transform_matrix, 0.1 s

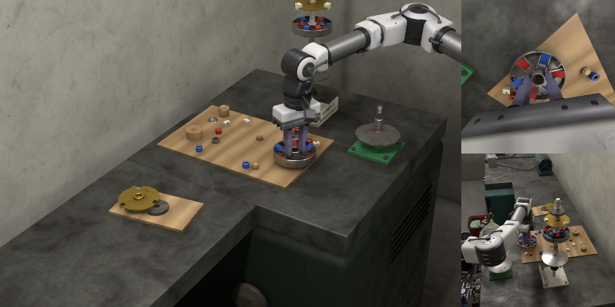R 761 26 904, 2 2 -100, 71 70 3, 30. Base. Camera 464 1569 1856, 25 -82 -52, -96 -27 -3
matrix: -0.703 0.711 0.019 0.761 0.711 0.702 0.019 0.026 0.001 0.027 -1.000 0.904; gripper: 0.030
base: 0.000 0.000 0.000

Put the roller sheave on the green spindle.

matrix: -0.690 0.723 0.019 0.756 0.724 0.690 0.019 0.021 0.001 0.027 -1.000 0.916; gripper: 0.024
